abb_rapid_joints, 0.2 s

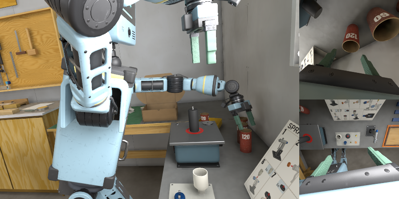R joints 6 134 46 102 -41 101 -140, 357 -299 514, 0 0 -100, 0 -100 0, 110. L joints 104 10 -93 40 107 -64 138, 685 70 144, 15 -39 -91, 93 38 -1, 76. Torso joints 464. Base. Camera 194 -794 531, 2 98 -21, 99 -5 -12
T_ROB_R: MoveAbsJ [6.3,134.1,45.9,101.8,-41.4,101.4,-139.5], vmax, fine, tool0;
T_ROB_R: g_MoveTo 110.0;
T_ROB_L: MoveAbsJ [103.9,9.6,-93.4,39.6,106.8,-64.3,137.6], vmax, fine, tool0;
T_ROB_L: g_MoveTo 76.3;
Set_torso [463.5];
Set_base [0.0,0.0,0.0];

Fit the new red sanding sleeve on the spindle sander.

T_ROB_R: MoveAbsJ [6.3,134.1,45.8,101.9,-41.4,101.4,-139.5], vmax, fine, tool0;
T_ROB_L: MoveAbsJ [101.7,8.8,-95.5,37.7,108.4,-61.6,135.5], vmax, fine, tool0;
T_ROB_L: g_MoveTo 74.6;
Set_base [-0.2,0.0,0.0];
